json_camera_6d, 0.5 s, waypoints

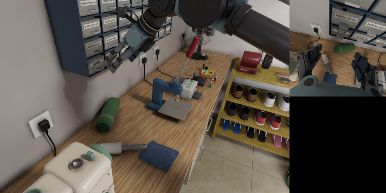R -85 -124 625, -57 47 68, 49 -47 73, 100. Camera 646, 2 -84 -54
{"arm": {"position": [-0.085, -0.124, 0.625], "rotation": [-0.659, -0.751, -0.039, 0.491, -0.468, 0.735], "gripper": 0.100}}

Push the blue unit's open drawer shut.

{"done": true}
